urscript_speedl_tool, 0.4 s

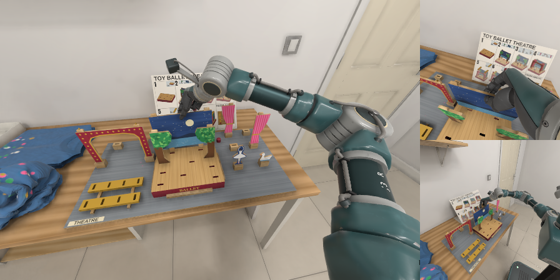R -101 277 473, -47 88 0, -12 -6 99, 0, tips 14 38 124, 23 53 126, 5 53 125, -10 43 55, -22 42 51. Base. Head -17 40. Camera 499, 0 64 77, 100 0 0

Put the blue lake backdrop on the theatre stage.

speedl(in_tool([-0.008, -0.006, -0.003, 0.00, 0.00, 0.00]), a=5)
rq_move(254)
set_thumb([0.000, 0.000, 0.000])
set_index([0.000, 0.000, 0.000])
set_middle([0.000, 0.000, 0.000])
set_ring([0.000, 0.000, 0.000])
set_little([0.000, 0.000, 0.000])
set_base([0.000, 0.000, 0.000])
set_head([0.00, 0.00])
